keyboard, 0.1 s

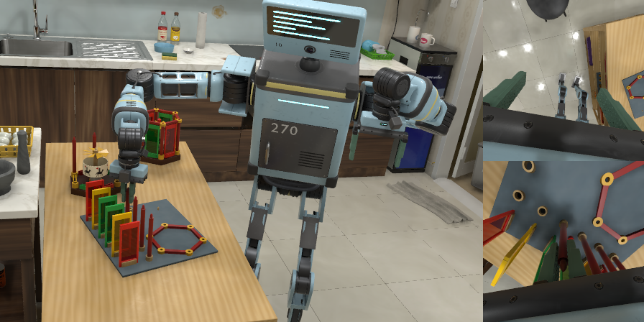R -271 889 1615, 0 100 0, 99 0 -17, 13. L 421 566 1380, 0 100 0, -99 0 15, 110. Base. Camera 1025, 5 41 91, 99 -11 0

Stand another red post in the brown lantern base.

R> a1 r10 w2 x6
